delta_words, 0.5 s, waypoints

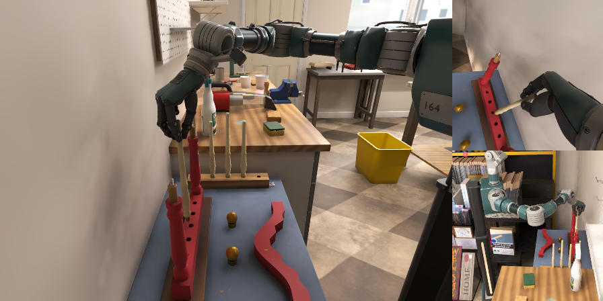R -107 208 556, -6 100 -1, -74 -5 -67, 2, tips 15 36 124, 24 54 126, 6 54 125, -10 42 57, -21 41 51. Base. Camera 1295, -1 41 91, 100 1 0

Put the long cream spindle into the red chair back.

R right 1 close 2t501507498i499495498m500497498r500500499l500500500 B500500500
